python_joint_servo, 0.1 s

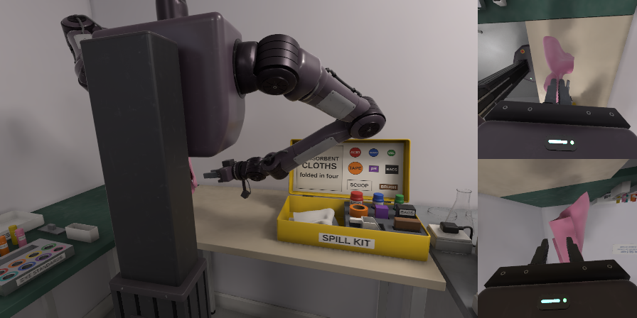R joints 55 47 -111 113 19 6 48, 371 75 183, 26 95 -18, -96 27 0, 36. L joints 142 45 -119 131 -74 33 69, 359 166 366, 0 0 -100, 98 -22 0, 4. Torso joints 820. Base. Camera -511 -298 450, 94 27 -22, 27 -96 -5
right.servo_j([0.961, 0.816, -1.943, 1.976, 0.332, 0.108, 0.836])
right.gripper.move(0.036)
left.servo_j([2.483, 0.778, -2.078, 2.288, -1.291, 0.581, 1.207])
left.gripper.move(0.004)
torso.move(0.820)
base.move(0.000, 0.000, 0.000)

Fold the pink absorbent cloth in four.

right.servo_j([0.954, 0.809, -1.943, 1.974, 0.338, 0.096, 0.832])
left.servo_j([2.522, 0.763, -2.114, 2.286, -1.262, 0.600, 1.341])
left.gripper.move(0.000)
